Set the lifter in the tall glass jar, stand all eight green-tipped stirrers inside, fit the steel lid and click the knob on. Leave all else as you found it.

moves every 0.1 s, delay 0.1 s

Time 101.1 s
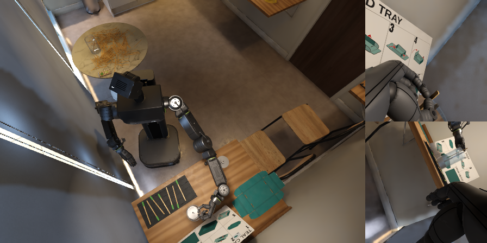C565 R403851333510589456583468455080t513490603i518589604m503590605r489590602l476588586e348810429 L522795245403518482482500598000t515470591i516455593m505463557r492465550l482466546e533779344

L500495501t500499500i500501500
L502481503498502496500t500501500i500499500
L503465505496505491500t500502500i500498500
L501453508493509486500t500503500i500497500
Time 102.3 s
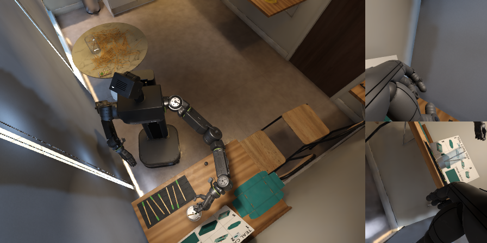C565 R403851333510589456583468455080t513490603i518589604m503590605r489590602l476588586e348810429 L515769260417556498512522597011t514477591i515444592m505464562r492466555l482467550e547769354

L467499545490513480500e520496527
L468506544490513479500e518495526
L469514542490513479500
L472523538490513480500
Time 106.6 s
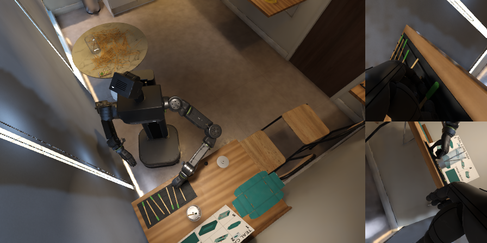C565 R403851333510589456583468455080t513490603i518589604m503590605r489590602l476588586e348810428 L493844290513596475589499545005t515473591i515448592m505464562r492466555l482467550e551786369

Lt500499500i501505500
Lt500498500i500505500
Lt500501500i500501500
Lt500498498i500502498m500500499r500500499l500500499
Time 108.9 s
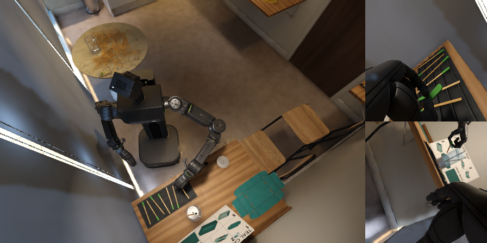C565 R403851333510589456583468455080t513490603i518589604m503590605r489590602l476588586e348810428 L494817289484598486572521566000t515472590i516454591m505463556r492466550l482466546e557778373

L503448497507487521500
L503449497507486521500e507486507
L504449497507486521500
L504449497507486521500
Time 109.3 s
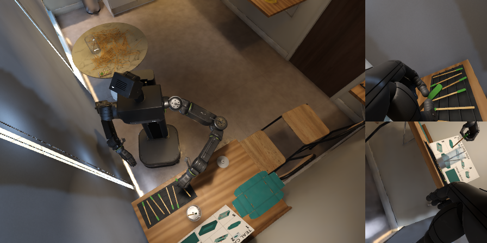C565 R403851333510589456583468455080t513490603i518589604m503590605r489590602l476588586e348810428 L495801288464593489556530577000t515472590i516454591m505463556r492466550l482466546e559774375

L505449496507486521500
L506450494507486521500
L507450491506486521500
L509451488506486521500
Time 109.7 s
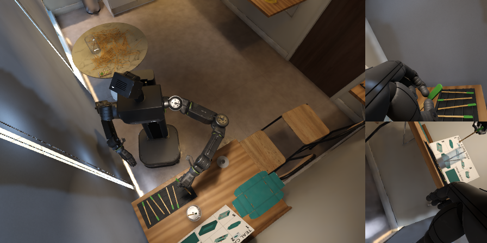C565 R403851333510589456583468455080t513490603i518589604m503590605r489590602l476588586e348810428 L496785287446583489535534587000t515472590i516454591m505463556r492466550l482466546e560770377

L511453485506487521500
L513456481507487522500
L516461475507486521500
L518467470507486521500e495495486
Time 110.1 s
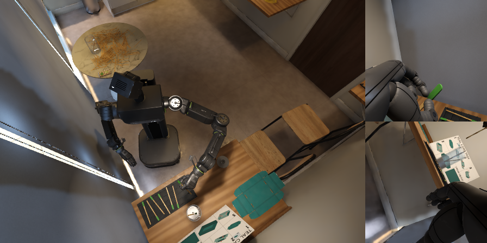C565 R403851333510589456583468455080t513490603i518589604m503590605r489590602l476588586e348810428 L499769282430570486514533593000t515472590i516454591m505463556r492466550l482466546e561768376

L521475465507486521500e493497483
L523483462507486521500
L525492460506486521500
L526497458506485521500
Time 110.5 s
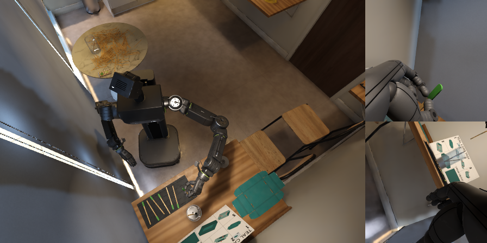C565 R403851333510589456583468455080t513490603i518589604m503590605r489590602l476588586e348810428 L506759269417551479490525596000t515472590i516454591m505463556r492466550l482466546e558767369

L526501457507485521500
L525503457507485521500
L524505458507486520500
L523507460506486519500
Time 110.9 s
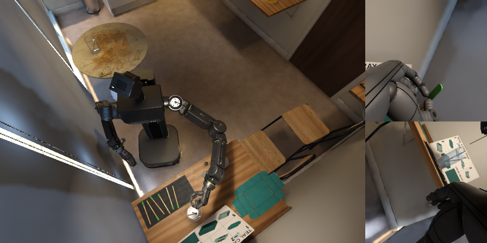C565 R403851333510589456583468455080t513490603i518589604m503590605r489590602l476588586e348810428 L514759255411533469471513595000t515472590i516454591m505463556r492466550l482466546e553770362

L519513466505488516500
L515519475504490512500
L509517485503494508500
L504511493
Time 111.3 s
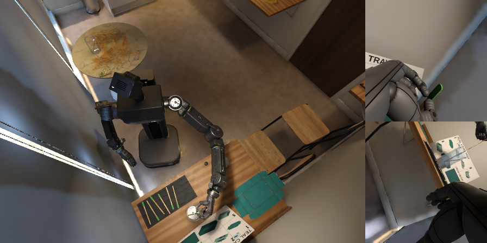C565 R403851333510589456583468455080t513490603i518589604m503590605r489590602l476588586e348810429 L520762245411520460460503592000t515472590i516454591m505463556r492466550l482466546e549772357

hold
hold
hold
hold
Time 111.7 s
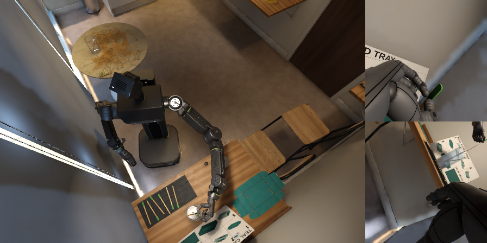C565 R403851333510589456583468455080t513490603i518589604m503590605r489590602l476588586e348810429 L521764243411518458457500590000t515472590i516454591m505463556r492466550l482466546e548773356

L501506502501500498500
L502514503503500496500
L502527503e501505504
L501537503
L501546502
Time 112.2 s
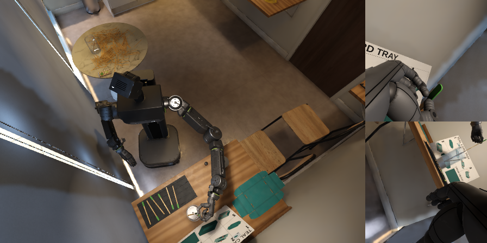C565 R403851333510589456583468455080t513490603i518589604m503590605r489590602l476588586e348810429 L521768243412521458457499590000t515472590i516454591m505463556r492466550l482466546e548774356

L501552502500500499500
L502551502
L501546503
L501538503
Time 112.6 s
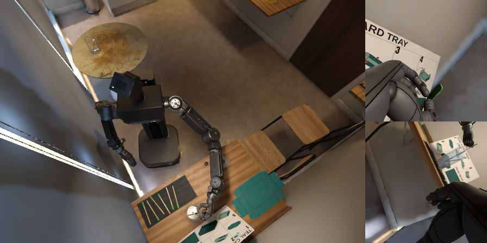C565 R403851333510589456583468455080t513490603i518589604m503590605r489590602l476588586e348810428 L522784244412522459457499590000t515472590i516454591m505463556r492466550l482466546e546781357

L500529502
L500519501
hold
L500503501
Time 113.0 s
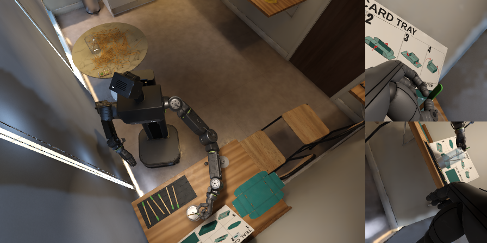C565 R403851333510589456583468455080t513490603i518589604m503590605r489590602l476588586e348810429 L522794244412522458457499590000t515472590i516454591m505463556r492466550l482466546e543787358

hold
hold
hold
L499498501t500498500i500502500
L499495501t501500500i500501500
